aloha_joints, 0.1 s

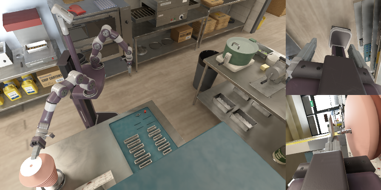R joints 118 31 45 56 -47 -51 124, -132 -827 353, 12 -99 -3, 1 3 -100, 4. L joints 0 19 7 119 0 35 0, 396 186 230, 0 0 -100, 0 -100 0, 94. Torso joints 752. Base. Camera 546 -1235 1398, -1 67 -75, 100 1 0
[-0.003, 0.331, 0.119, 2.074, 0.002, 0.619, 0.001, 1.00, 2.054, 0.544, 0.782, 0.975, -0.823, -0.883, 2.161, 0.04, 0.752, 0.000, 0.000, 0.000]

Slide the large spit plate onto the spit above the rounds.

[-0.002, 0.334, 0.114, 2.078, 0.001, 0.617, 0.001, 1.00, 2.055, 0.545, 0.806, 0.955, -0.814, -0.889, 2.152, 0.00, 0.752, 0.000, 0.000, 0.000]
